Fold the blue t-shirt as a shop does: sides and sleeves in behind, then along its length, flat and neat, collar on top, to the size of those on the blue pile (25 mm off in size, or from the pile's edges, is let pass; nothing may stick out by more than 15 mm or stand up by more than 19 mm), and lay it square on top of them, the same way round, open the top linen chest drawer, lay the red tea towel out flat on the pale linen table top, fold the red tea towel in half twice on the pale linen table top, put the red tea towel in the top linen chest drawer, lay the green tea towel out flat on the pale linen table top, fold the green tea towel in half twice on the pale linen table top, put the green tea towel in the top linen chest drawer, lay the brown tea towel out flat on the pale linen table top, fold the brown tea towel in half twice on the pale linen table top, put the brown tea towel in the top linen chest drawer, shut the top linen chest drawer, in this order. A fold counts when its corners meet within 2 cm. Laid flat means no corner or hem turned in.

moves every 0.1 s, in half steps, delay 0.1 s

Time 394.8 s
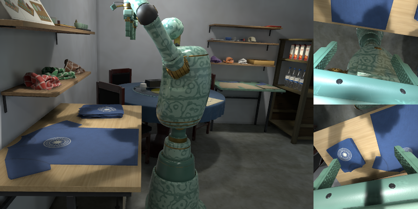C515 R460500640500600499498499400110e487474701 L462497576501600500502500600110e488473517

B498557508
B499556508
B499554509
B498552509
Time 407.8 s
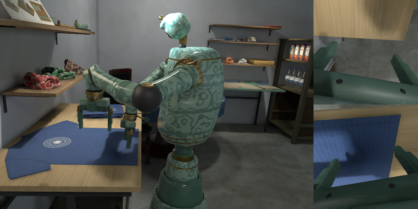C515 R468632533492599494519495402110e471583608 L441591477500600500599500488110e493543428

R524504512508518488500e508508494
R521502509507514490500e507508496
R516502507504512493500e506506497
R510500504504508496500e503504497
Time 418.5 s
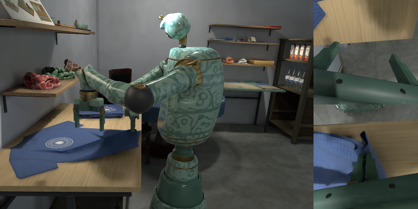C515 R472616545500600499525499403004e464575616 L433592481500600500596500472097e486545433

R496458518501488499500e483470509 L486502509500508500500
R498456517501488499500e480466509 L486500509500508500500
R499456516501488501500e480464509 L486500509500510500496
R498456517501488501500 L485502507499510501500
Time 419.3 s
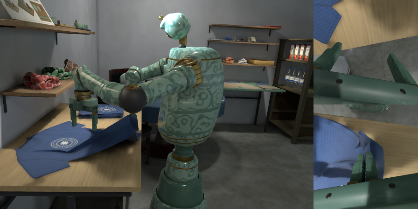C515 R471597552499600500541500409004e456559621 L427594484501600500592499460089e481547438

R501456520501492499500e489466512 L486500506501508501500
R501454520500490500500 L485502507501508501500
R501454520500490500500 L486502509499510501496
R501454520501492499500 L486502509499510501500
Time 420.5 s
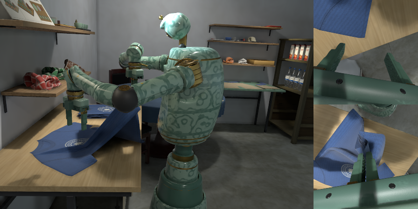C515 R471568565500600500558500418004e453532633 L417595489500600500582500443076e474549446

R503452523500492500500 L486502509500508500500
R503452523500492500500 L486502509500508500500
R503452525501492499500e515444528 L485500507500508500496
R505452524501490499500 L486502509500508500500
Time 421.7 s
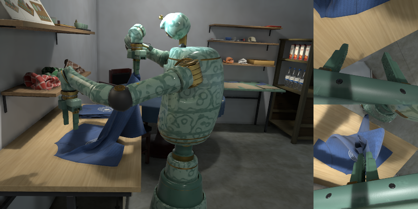C515 R472546576500600500568499426004e461509645 L410596493500600500574500433069e470550453

hold
hold
hold
hold
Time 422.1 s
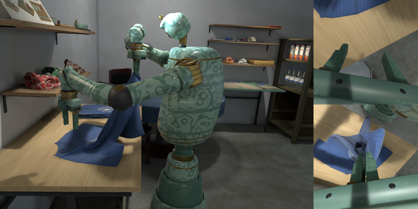C515 R472546576500600500568499426004e461509645 L410596493500600500574500433069e469550454

hold
L503498500
hold
hold
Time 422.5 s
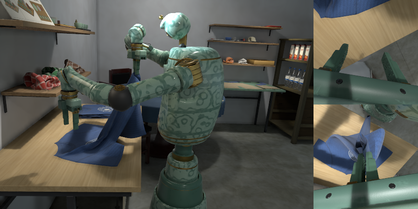C515 R472546576500600500568499426004e461509645 L410596493500600500574500433069e470550453

hold
hold
hold
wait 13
B503499500
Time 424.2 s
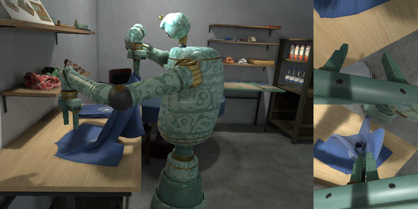C515 R472546576500600500568499426004e461509645 L410596493500600500574500433069e470550453

B509496500
B515494501
B518493501
B520492500
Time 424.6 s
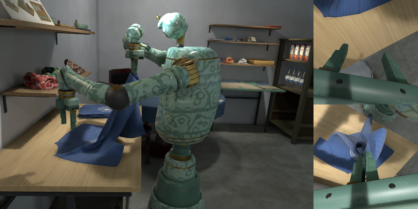C515 R467546578500600500568499427004e455509647 L405596495500600500574500433069e464550455

R503498500 B520492500
B517493501
B511495501
B506498500
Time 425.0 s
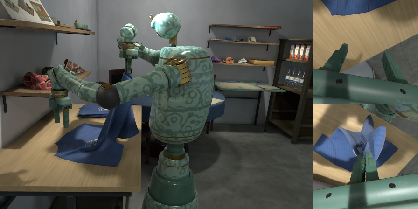C515 R459546580501600499568499427004e448509650 L397596497501600500574500433069e457550458

hold
hold
hold
hold
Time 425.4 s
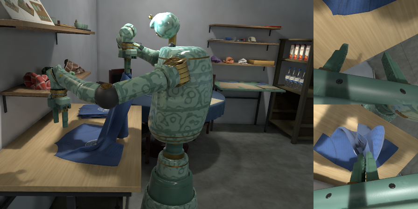C515 R459546580500600500568500427004e447509650 L397596497500600500574500433069e457550458

L498518526500500500497
L496538551500500500493
L495546561500502500500
L493546560500502500496
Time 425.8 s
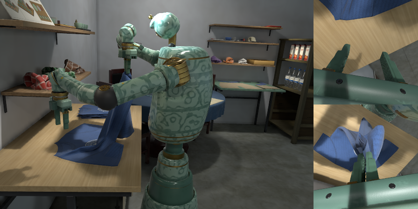C515 R459546580500600500568500427004e448509650 L396602506501600500574500432062e454554464

L494546552
L496546545500500503496
L495546540500502503500
L497546535499502501496
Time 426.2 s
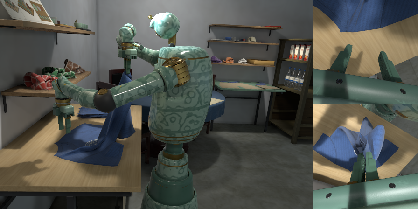C515 R459546580500600500568500427004e448509650 L395613516500600500573500432054e453559473

L499544527
L501546520501500501497
L499546513
L499546510
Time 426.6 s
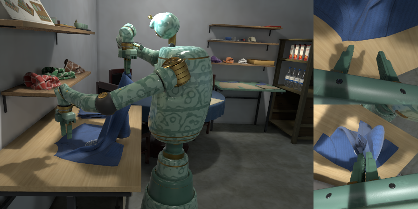C515 R459546580500600500568499427004e447509650 L395623520500600500573500431047e453564478

L499544510
L500546508499500501495
L500544506
L501542501
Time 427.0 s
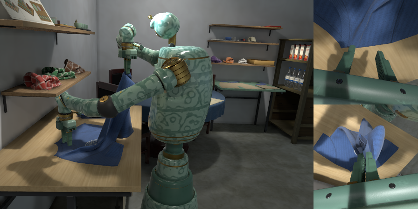C515 R459546580500600500568499427004e448509650 L394633522500600500573500431042e454568482

L501526501
hold
hold
hold
hold
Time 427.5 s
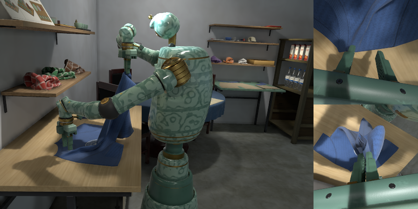C515 R459546580500600500568499427004e448509650 L394636522500600500573500431042e454569483

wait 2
L500522500
L500546500
L499558501
L499554501
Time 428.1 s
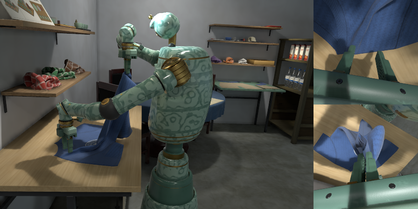C515 R459546580500600500568500427004e448509650 L394642522500600500573500431042e455572487

L499536501
L500518500
hold
L500504500
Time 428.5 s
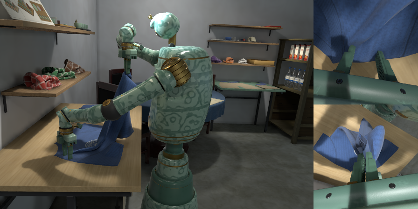C515 R460546580500600500568500427004e447509650 L394649522500600500573500431042e455573490

hold
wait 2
L501504499500500500495
hold
hold
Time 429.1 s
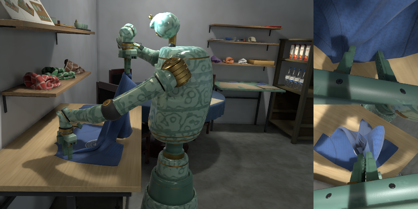C515 R460546580500600500568499427004e447509650 L394649522500600500573500431037e455573490

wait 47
L500504500500500500494
hold
hold
hold
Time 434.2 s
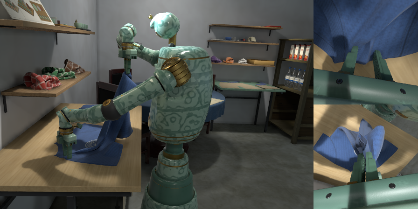C515 R460546580500600500568499427004e447509650 L394649522500600500573500431031e455573491

L501504499500500500495
hold
hold
hold
L501504499500500500494
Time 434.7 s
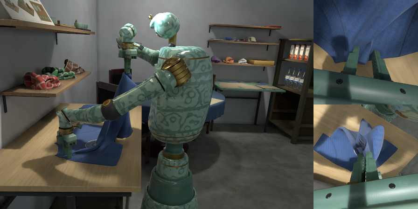C515 R460546580500600500568499427004e448509650 L394649522500600500573500431027e455573490

hold
hold
hold
L503504500500500500495
hold
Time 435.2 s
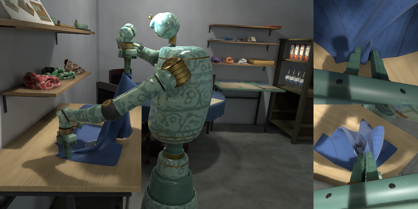C515 R460546580500600500568499427004e448509650 L394649522500600500573500431016e455573490

hold
hold
L501504499499500499494
hold
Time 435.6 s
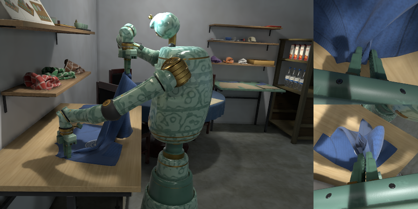C515 R460546580500600500568499427004e447509650 L394649522500600500573500431011e455573491

hold
hold
L501504499500500500497
L501504499500500500504
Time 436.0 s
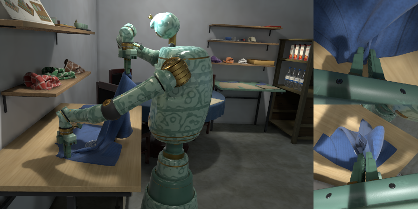C515 R460546580500600500568499427004e448509650 L394649522500600500573500431007e455573491

hold
hold
L503504497500500500490
hold
hold
